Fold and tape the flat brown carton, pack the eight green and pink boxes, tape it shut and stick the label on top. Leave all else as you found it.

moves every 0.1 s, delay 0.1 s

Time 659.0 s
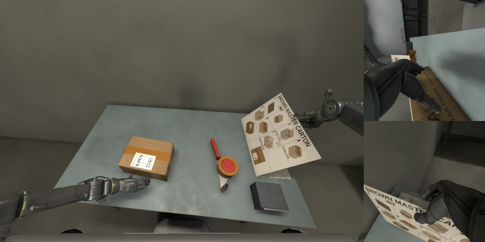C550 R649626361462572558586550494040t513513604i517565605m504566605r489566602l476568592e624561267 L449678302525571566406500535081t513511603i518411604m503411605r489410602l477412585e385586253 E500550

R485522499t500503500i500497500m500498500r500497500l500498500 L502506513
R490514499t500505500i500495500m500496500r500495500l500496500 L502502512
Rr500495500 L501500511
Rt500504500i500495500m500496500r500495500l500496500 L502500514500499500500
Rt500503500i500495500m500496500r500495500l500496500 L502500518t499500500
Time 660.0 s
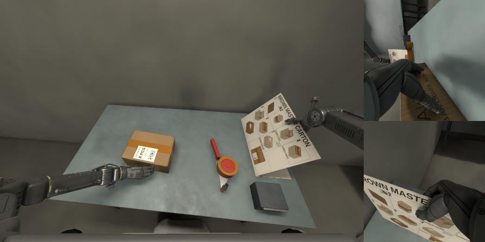C550 R644635362462573557586550493022t512521604i517554605m504557605r489554602l477557592e623564269 L452682318523571567406500533081t513511603i518411604m503411605r490409602l477412585e392590264 E500550

Rt500503500i500495500m500496500r500494500l500494500 L504499532500498500500
Rt500504500i500495500m500496500r500494500l500494500 L504499532r499501500
Ri500495500m500496501r500494500l500494500 L504499532500498500500
Rt500504501i500494500m500496501r500495500l500494500 L504499532t499500500
Rt500504500m500495500 L504500530500498500500r499501501
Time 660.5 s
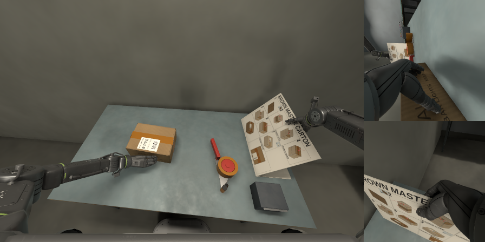C550 R644635362462573557586550493010t513526604i517546606m504551605r489545603l477548592e623564269 L454682333522571567405500531081t512510603i518411604m503411605r490409602l477412585e398592273 E500550

Rt500505500m500494499 L503500528r499502501
Rt500506500m500494500 L503500524
Rt500507498i500495498m500499499r500497499l500497500 L502499518501499501500
Rt502521491i499487494m500497497r500495499l500496500 L501498511
Rt505533481i498480490m500494495r501494497 L500492500500499500500
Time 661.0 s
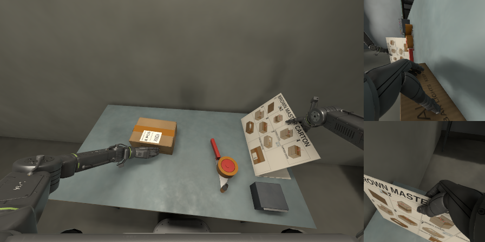C550 R644635361462573558586550493001t513529605i517542606m504543605r489543603l476544592e623564269 L455682344521571567404501529081t512511603i518411604m503411605r489410602l477412585e405593279 E500550

Rt506537477i498478488m500492496r502493497 L497485488500499500500
Ri498478487l502497499 L491476476500499500500t501500500
L484469468500498500500t501500500r500499500
L471467467500495500500
Rl501498499 L459470470500492499500r501499500
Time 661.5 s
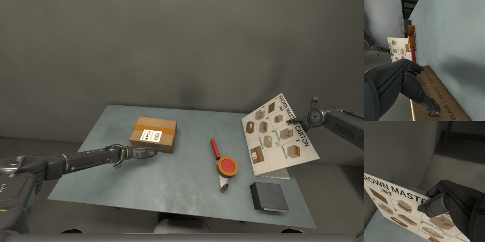C550 R644635361462573558586550493000t513532604i518541605m503541603r490541603l476540592e623564269 L453674339519571568404500527081t512510603i518411604m503411605r489411603l477412585e396587275 E500550

L450474474500489499500
L446476477500488499500
L444477478500488500500
R499498499 L444477479500489500500
R500493499 L444477479501489500500
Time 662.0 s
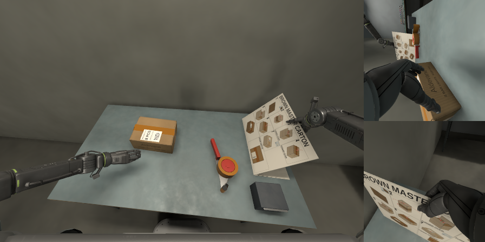C550 R644635361462573558586550493000t513532604i518541605m503541603r490541603l476540592e623564269 L432663328508571570401500512081t513510603i518411604m503411605r490410603l477412585e382575258 E500550

R500486499 L445477479501489500500
R500479499 L445477478500488500500
R499474498 L445477478500488500500
R499467498 L444477478500488500500
R499462498 L445478478501489500500
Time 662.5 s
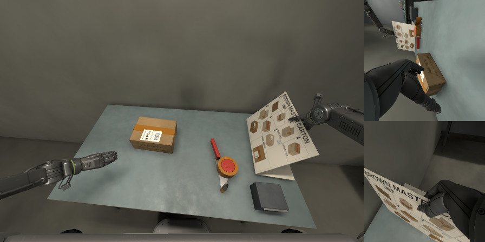C550 R644630361463573558586550493000t513532604i518541605m503541603r490541603l477539592e624562267 L407652319496571570400500494081t513510603i518411604m503411605r490410603l477412585e375562243 E500550

R500458499 L445477479501489500500
R500457499 L445478479500488500500
R500457499e504485496 L446478480500488500500
R499458499 L450480481500489500500
R499464499 L460483484500492500500
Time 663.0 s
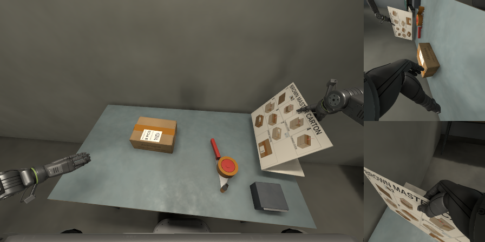C550 R644612362463573558586550493000t513532604i518541605m503541603r490540602l477539591e627556264 L383642310484571569403500477081t513510603i518411604m503411605r490410603l477412585e374549234 E500550

R500471498 L470487488500494500500
R500482499t504535478i497477487r501494497 L483493492
R500491499 L492497496500498501500
hold
hold
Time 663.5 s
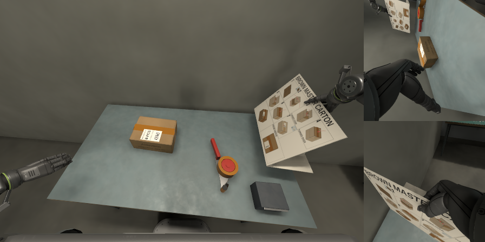C550 R644601362463573558586550493000t513532604i518541605m503541603r489540602l477539591e627552263 L371637305478571567405500469081t513510603i518411604m503411605r490410603l477412585e374544231 E500550

hold
R493498493
R485498487
R475498479
R466498473500498501500
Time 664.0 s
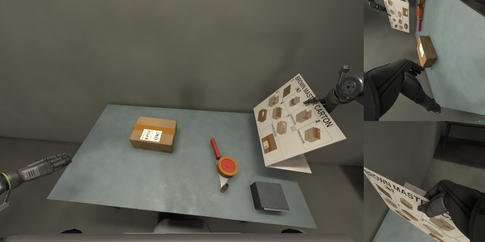C550 R642601360463573558586550493000t513532604i518541605m503541603r489540602l477539591e628552261 L371637305477571567405500468081t513510603i518411604m503411605r490410603l477412585e374544231 E500550

R457499468500495501500
R449499465500492501500
R444499465500489501500
R442499466500486501500
R443499470499482501500
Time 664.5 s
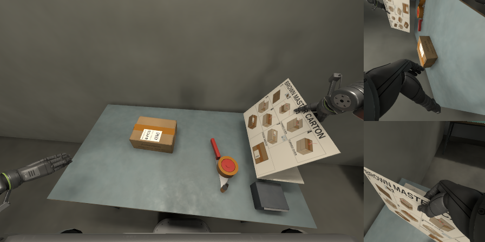C550 R623601347459572555587550500000t513532604i518541605m503541603r489540602l477539591e632551248 L371637305477571567405500468081t513510603i518411604m503411605r490410603l477412585e374544231 E500550

R444499473499480501500
R446499477499479501500
R449499480500479501500
R452499483500479501500
R453499485500479501500
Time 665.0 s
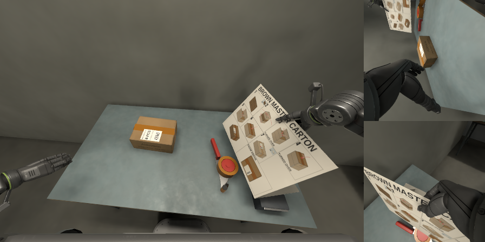C550 R599601336445573541584550523000t513532604i518541605m503541603r489540602l477539591e633551242 L371637305477571567405500468081t513510603i518411604m503411605r490410603l477412585e374544231 E500550

R454499486500479501500
R454499487500479501500
R455499488500479501500
R455498489499479501500e497500519
R455498490499479500500t503535478e496500522
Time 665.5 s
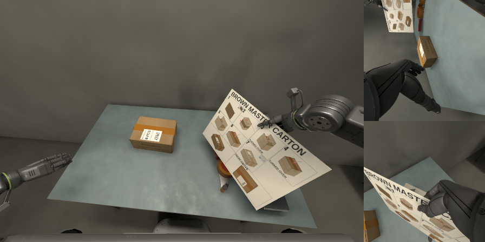C550 R580601330436572524574550546000t513532604i518541605m503541603r489540602l477539591e632552246 L371637305477571567405500468081t513510603i518411604m503411605r490410603l477412585e374544231 E500550

R455499490500479500500e495500524
R454499490500480501500e494500526
R454499491500480501500
R453499491500480501500
R452499491500479500500
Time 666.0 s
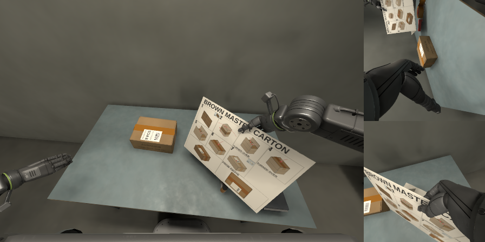C550 R557601325431573501554550568000t513532604i518541605m503541603r489540602l477539591e630552256 L371638305477571567405500468081t513510603i518411604m503411605r490410603l477412585e374544231 E500550

R450499491500480500500
R448499491500480500500
R445499491500480501500
R442498491500480501500
R438498491500480501500e463502550
